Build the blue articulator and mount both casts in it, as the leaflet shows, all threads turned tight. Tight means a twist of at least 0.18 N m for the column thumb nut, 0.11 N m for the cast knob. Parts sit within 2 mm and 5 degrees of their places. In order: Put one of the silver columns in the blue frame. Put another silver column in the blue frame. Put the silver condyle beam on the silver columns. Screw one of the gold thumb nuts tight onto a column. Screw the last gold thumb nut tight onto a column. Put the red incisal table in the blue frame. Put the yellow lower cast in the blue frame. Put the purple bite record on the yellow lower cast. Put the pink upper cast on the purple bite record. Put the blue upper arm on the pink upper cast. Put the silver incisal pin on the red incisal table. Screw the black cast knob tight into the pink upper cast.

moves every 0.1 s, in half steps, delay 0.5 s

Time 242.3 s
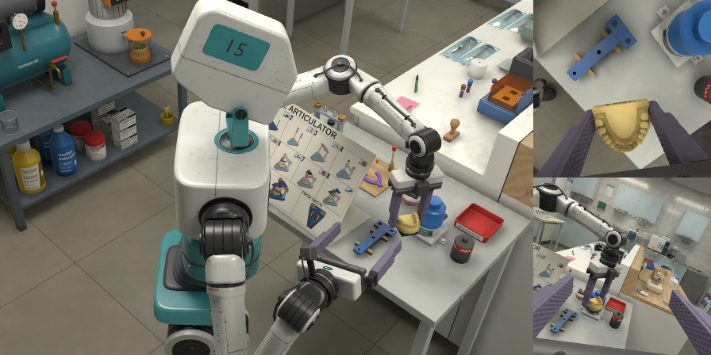C541 R567749493557507582581477445128e501814440 L612810571500600500597500526069e563734628

L507500605501518498500e483504560
L486498605501520498500e473498575
L468498601502522501500e460496583
L455498596502522501500e453496585
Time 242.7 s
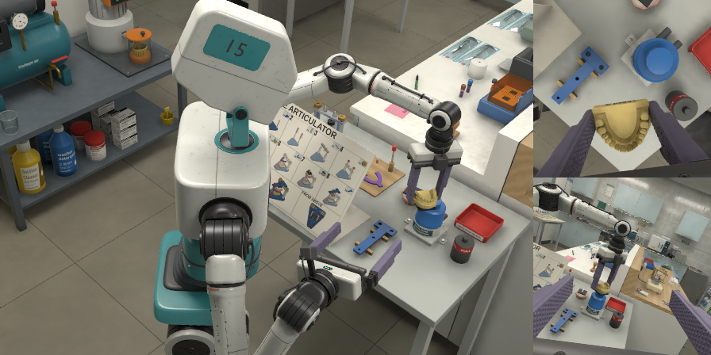C541 R568749493557507582581477445128e502814440 L625803587499600499598501518069e563735630

L446500591500522500500e446498585
L441498589499520502500e441504581
L439498589499520502500e437506575
L441498587500520500500e435508568
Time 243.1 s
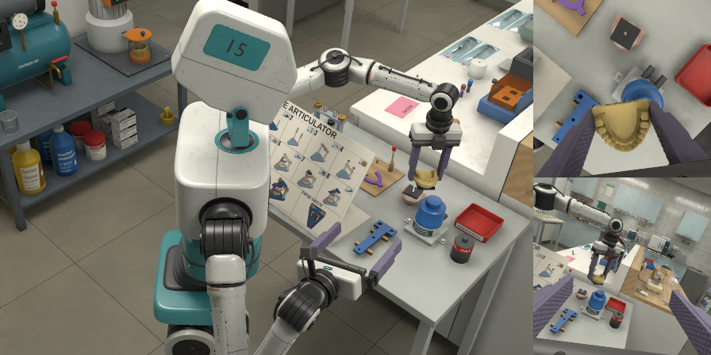C541 R568749493557507582581477445128e502814440 L628803610501600500600500504069e560736642

L439500589501520503500e434508559
L439498589501520503500
L439498587500520500500
L441500589500520500500
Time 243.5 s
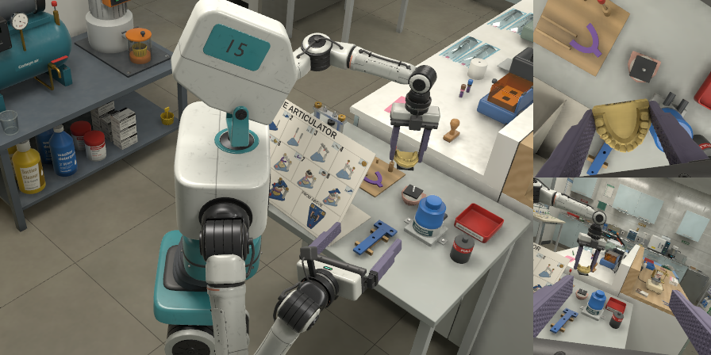C541 R568749493557507582581477445128e502814440 L617803631500600500599499488069e548736661

L441500589502520501500
L441498589501520503500
L439498587499520502500
L439500587500520500500
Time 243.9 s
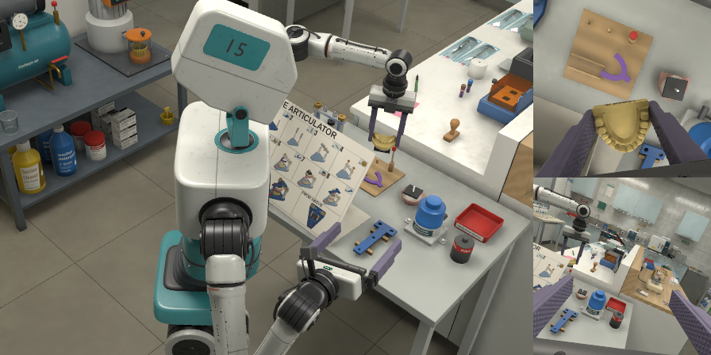C541 R568749493557507582581477445128e501814440 L605803648500600500597500474069e533738675

L441502589502522501500
L441504589502522501500
L441514587500520500500
L443526584500518500500
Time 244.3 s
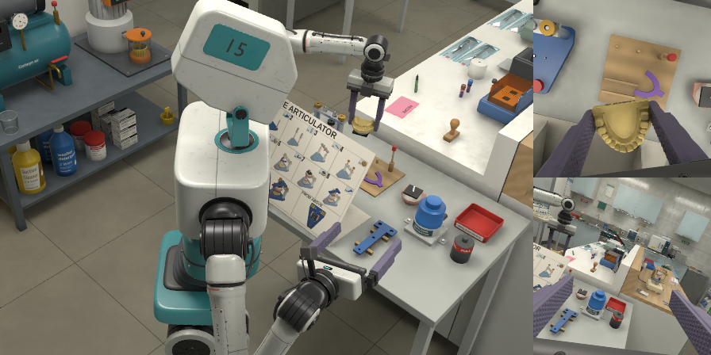C541 R568749493557507582581477445128e502814440 L591803670500600500591500457069e517744685

L448546575502518501500
L458566564502516501500
L472584543502510501500
L483596524500506500500
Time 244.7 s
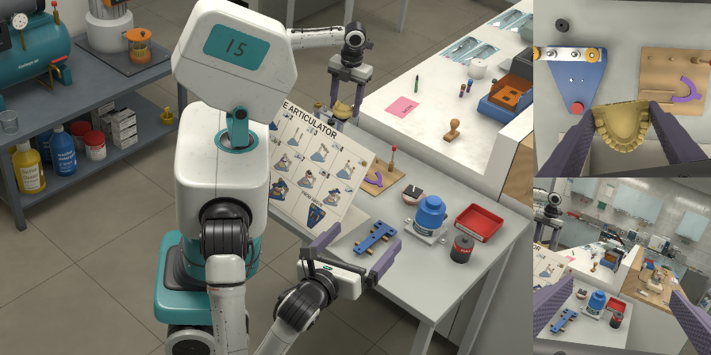C541 R568749493557507582581477445128e501814440 L578804689500600500582500443069e504751689

L492596510500502500500
L499586502
L503566499
L501546498
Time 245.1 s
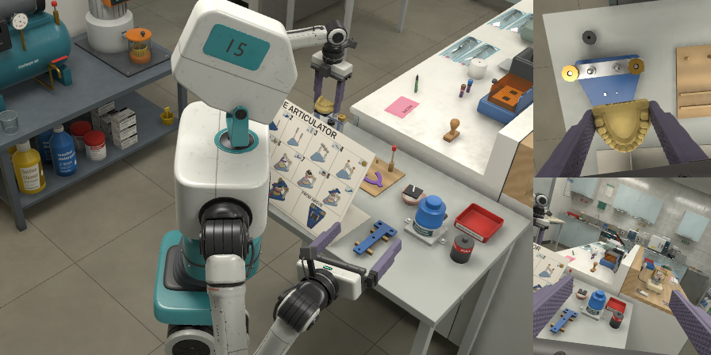C541 R567749493557507582581477445128e501814440 L567811704500600500575499434069e493757690

L500522500
hold
hold
hold
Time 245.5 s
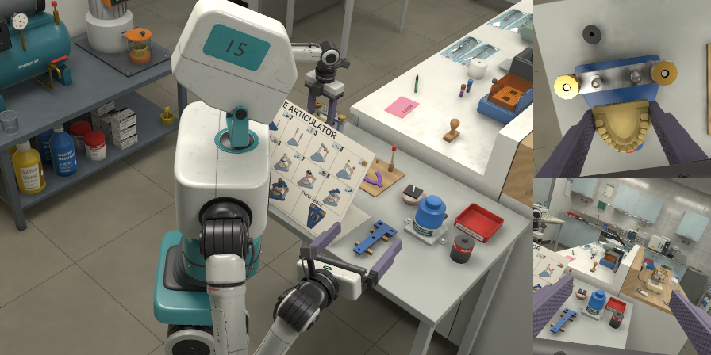C541 R568749493557507582581477445128e501814440 L564834709500600500573500431069e492758690

hold
L499506502500502500500
L501512504
L501514503
L502510501
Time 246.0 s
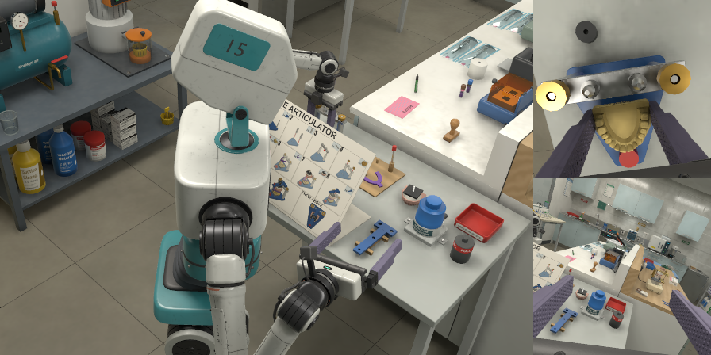C541 R568749493557507582581477445128e501814440 L564841709500600500573500431069e493758690

L500506500
hold
hold
L500500500501500498515
hold
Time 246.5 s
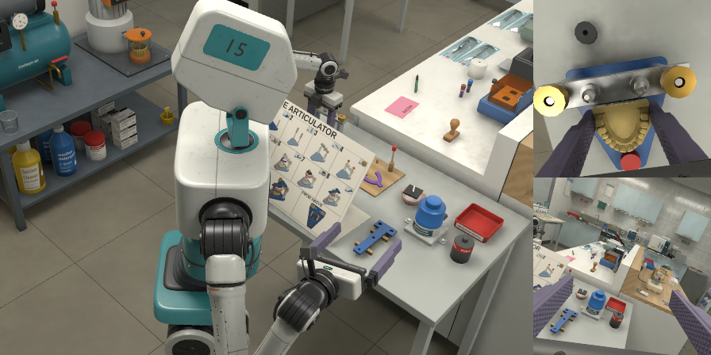C541 R568749493557507582581477445128e501814440 L564843710500600500572500431069e494758690

hold
L500500500
hold
hold
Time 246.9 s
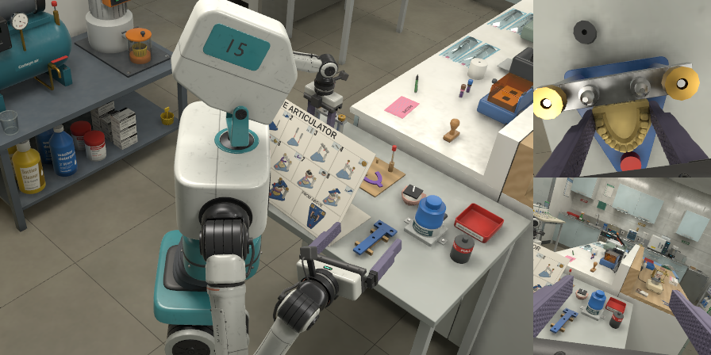C541 R568749493557507582581477445128e501814440 L564844710500600500572500431069e494758690

L500476500
L503452499
L508440490500494500500
L517444476499486502500
L532460458499476502500
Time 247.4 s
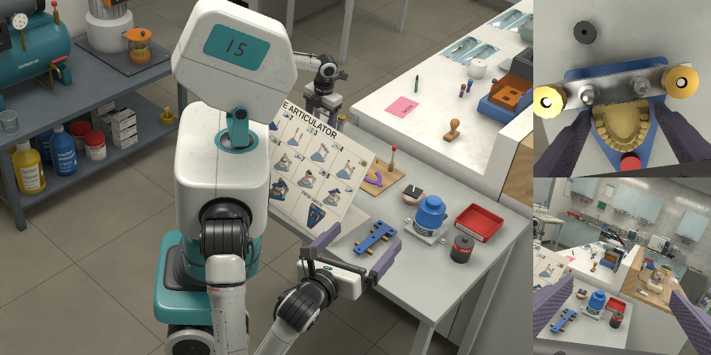C541 R567749493557507582581477445128e501814440 L564844710501600500572500431084e493758690

L544478443500466500500
L548490436500462500500
L549498435499462502500
L551502435499462502500
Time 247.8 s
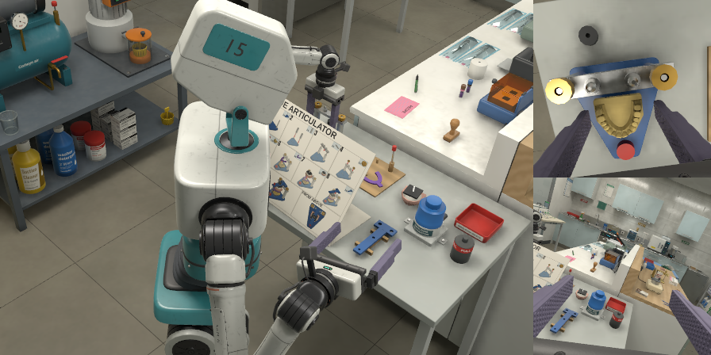C541 R567749493557507582581477445128e501814440 L566834708501600500574499433084e492758690

L551504435500462500500
L551504435499462497500e549484488
L549506435498462499500
L550504437500460500500
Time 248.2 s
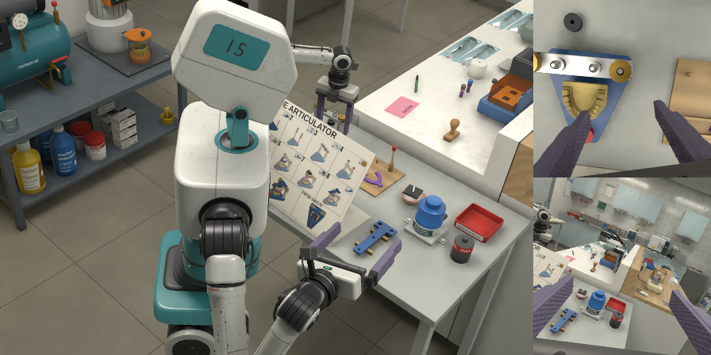C541 R567749493557507582581477445128e501814440 L575829696501600500589500454084e498756690

L548506436500460500500
L550508437498462499500
L550508437498462499500
L549512435500462500500
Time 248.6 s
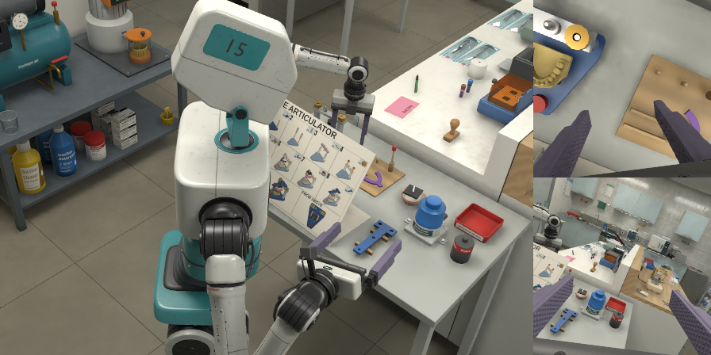C541 R567749493557507582581477445128e501814440 L586830682500600500598500481084e510754688

L548514436501462498500
L547520440501464498500e555496464
L542524447498468499500
L531530460498476499500
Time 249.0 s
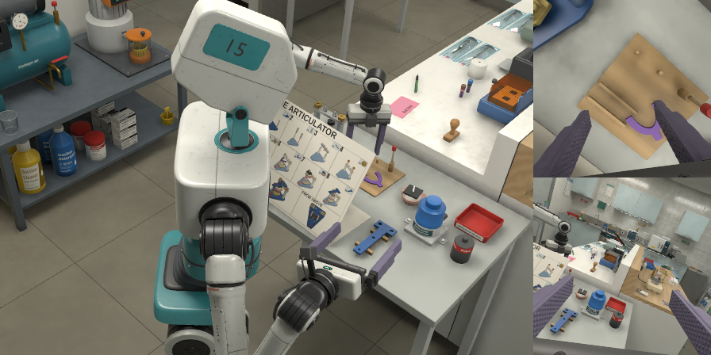C541 R567749493557507582581477445128e501814440 L597832668500600500599500511084e523752683

L519532477500486500500
L510520491501494498500
L501506496
hold
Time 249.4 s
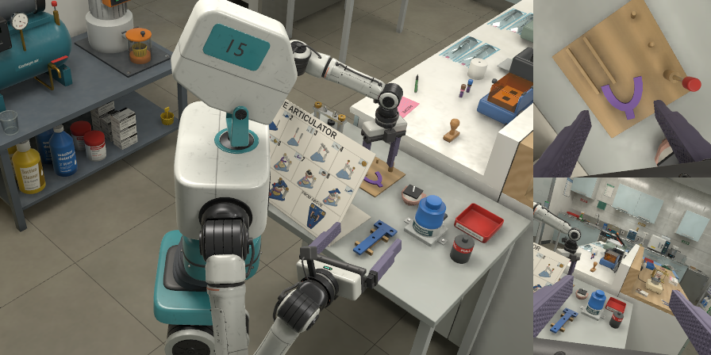C541 R567749493557507582581477445128e501814440 L607835654500600500593500538084e535751676

hold
L502500501
hold
L500510500500500500460
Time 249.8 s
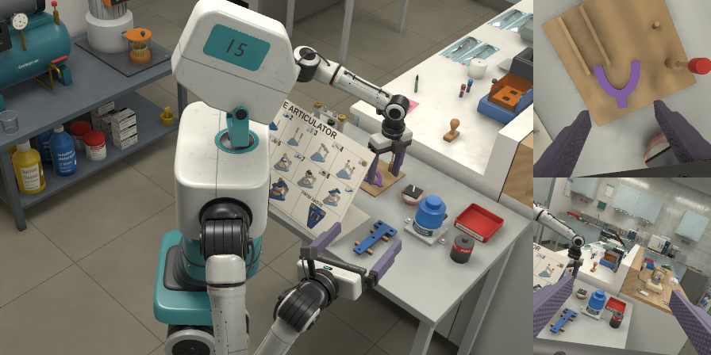C541 R568749493557507582581477445128e502814440 L611841649500600500589500547084e542753671

L501528503500502500460
L501538504499502502460
L499536502499502502460
L500524500500500500471
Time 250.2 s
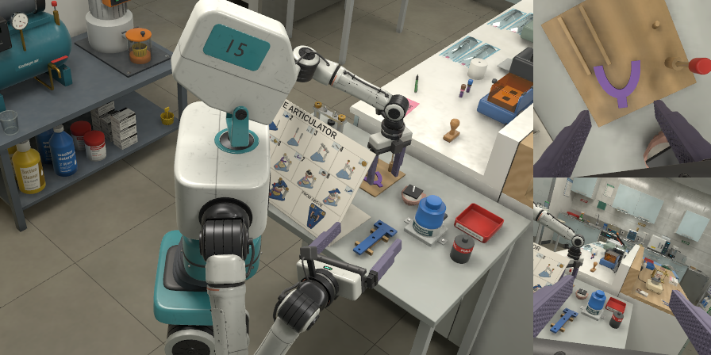C541 R568749493557507582581477445128e502814440 L611840649500600500589500546084e541753672

L500510500
hold
hold
hold
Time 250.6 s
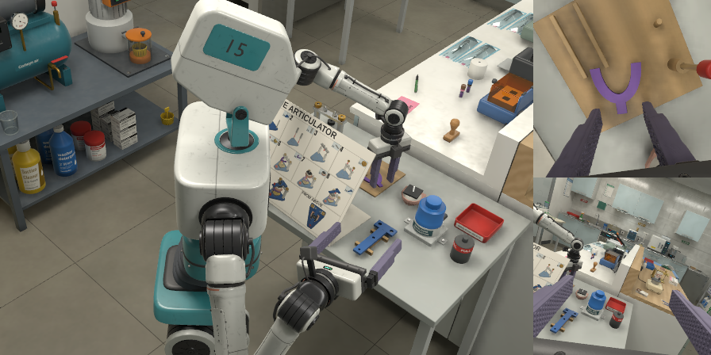C541 R568749493557507582581477445128e502814440 L611846650499600500589501546045e542756671

hold
hold
L500500500500500500486
hold
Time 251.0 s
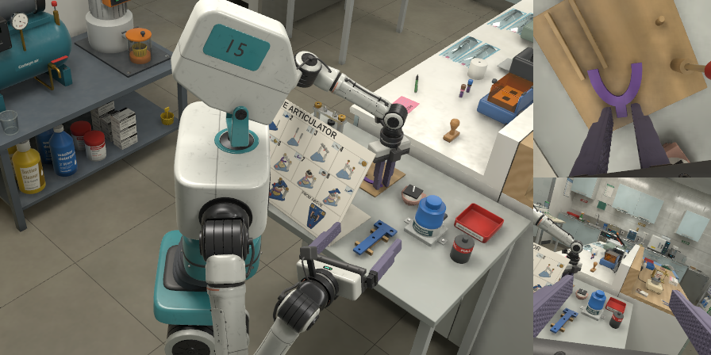C541 R567749493557507582581477445128e502814440 L611849650500600500589500546026e543757670

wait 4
L497480503500502500500
L490458509500506500500
L475452523500518500500e465474526
L457460538500528500500e449478537
L448468545500532500500e441490541
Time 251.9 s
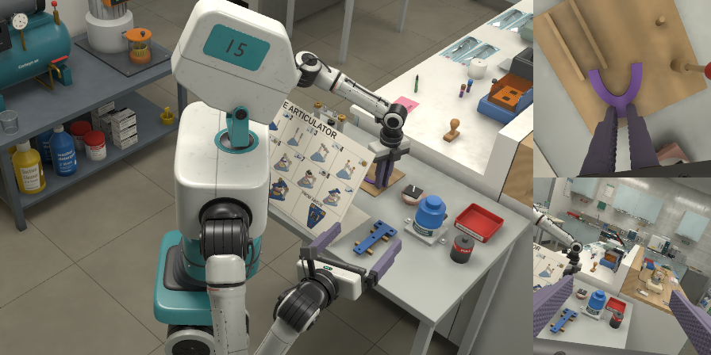C541 R568749493557507582581477445128e502814440 L611849650500600500589500546013e543757670

L445474548500534500500e440496538
L444480550500534500500e439496534
L444484550499534502500
L444486550499536502500
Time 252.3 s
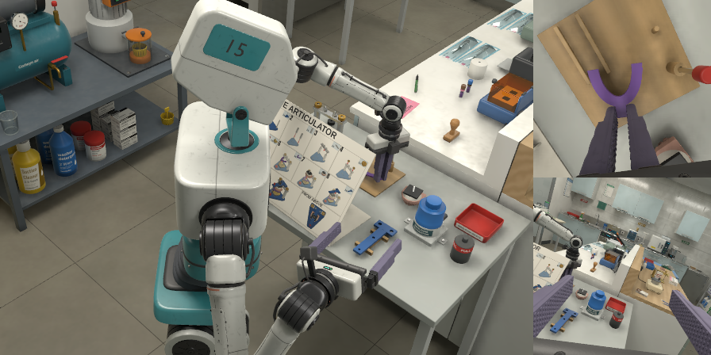C541 R568749493557507582581477445128e502814440 L609843651500600500591500542013e539754674

L445486548500536500500
L445488548500534500500
L444488550499534502500
L444488550501534503500
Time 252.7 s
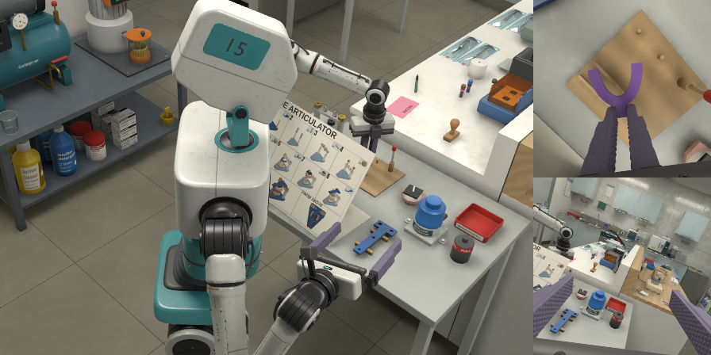C541 R567749493557507582581477445128e501814440 L596836663501600500599499515013e525752682

L445488548502536501500
L445490548500536500500
L444492550500534500500
L444494550500534500500
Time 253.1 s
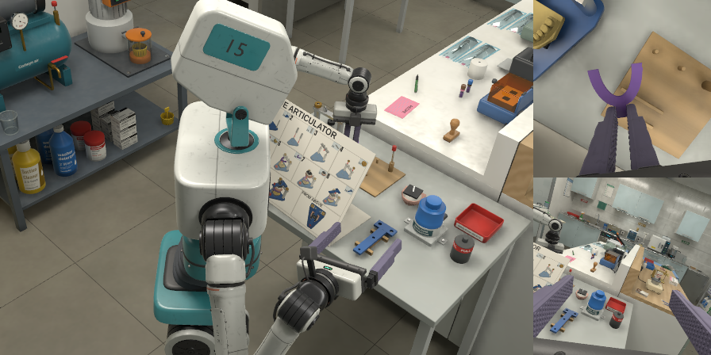C541 R567749493557507582581477445128e502814440 L585833672501600500600499492013e510754688

L445498548499534502500
L450504546499532502500
L456510540502528501500
L468518529502522501500
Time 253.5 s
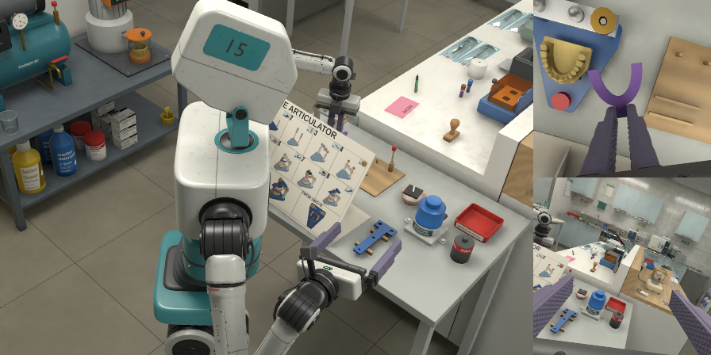C541 R567749493557507582581477445128e502814440 L572830684500600500593500462013e497757690

L481524519500514500500
L490518509
hold
L500500500502500501500
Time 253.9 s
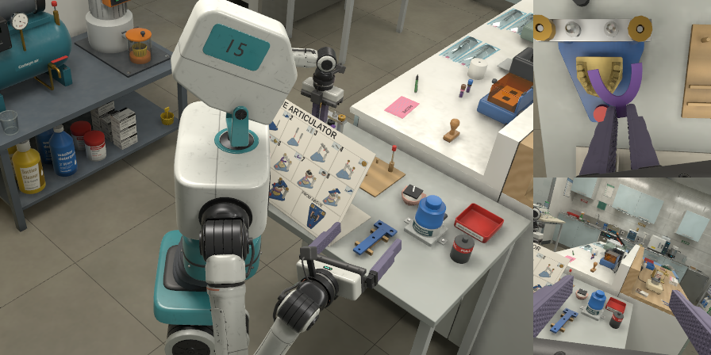C541 R567749493557507582581477445128e502814440 L560830695500600499580500440013e485760690

hold
hold
L502506501
L502512501
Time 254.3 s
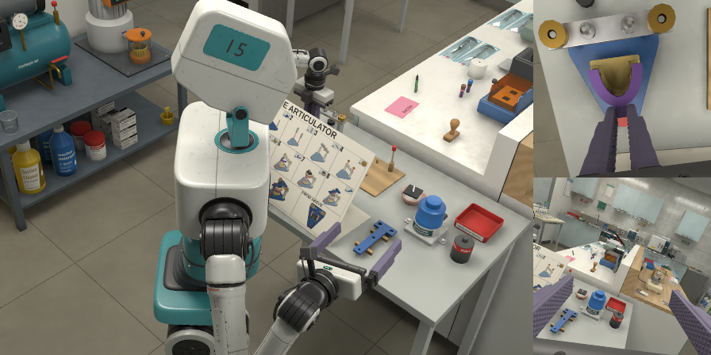C541 R568749493557507582581477445128e502814440 L555834700500600499573499432013e481761690

L502514501
L500510500e501510498
Le498510499
hold
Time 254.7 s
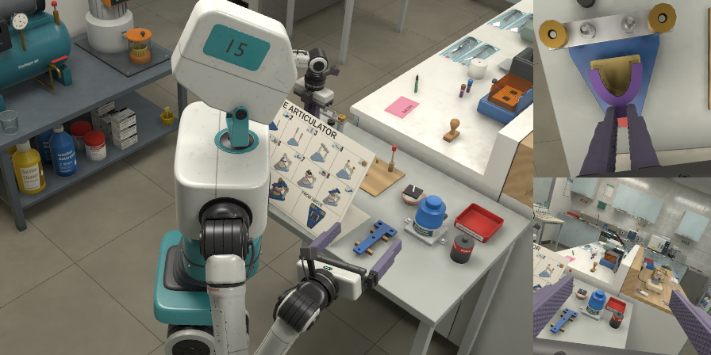C541 R568749493557507582581477445128e502814440 L555834700500600500573500432013e481761690

hold
hold
L500500500498500499540
L500502500498500499540
